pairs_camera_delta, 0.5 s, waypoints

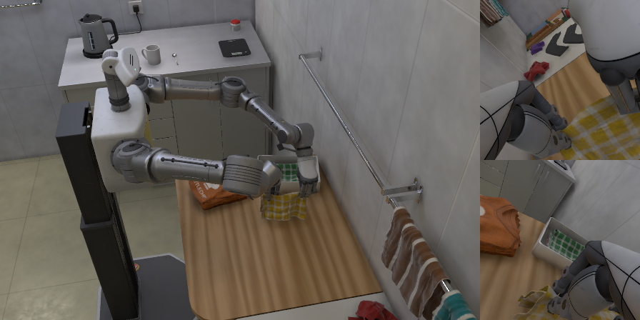R 114 135 1815, 3 77 63, 21 -63 75, 0, tips 16 37 135, 25 53 135, 6 55 136, -11 53 133. L 246 127 1819, 2 77 63, -22 -61 76, 0, tips 17 -43 135, 26 -57 136, 9 -56 137, -12 -51 132. Base. Camera 1400, -3 -77 -63

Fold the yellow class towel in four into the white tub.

R: position x=-1 y=-9 z=+12 rotation rx=+0.0 ry=+0.7 rz=+0.7 thumb thumb_x=+5 thumb_y=+38 thumb_z=-18 index index_x=-6 index_y=-19 index_z=-9 middle middle_x=-1 middle_y=-12 middle_z=-7 ring ring_x=+0 ring_y=-2 ring_z=-1 | L: position x=+1 y=-8 z=+10 rotation rx=+0.0 ry=+0.0 rz=-0.2 thumb thumb_x=+4 thumb_y=-35 thumb_z=-17 index index_x=-6 index_y=+21 index_z=-10 middle middle_x=-4 middle_y=+14 middle_z=-7 ring ring_x=+0 ring_y=+0 ring_z=+0 | base forward=+0 left=+0 turn_left=+0.0
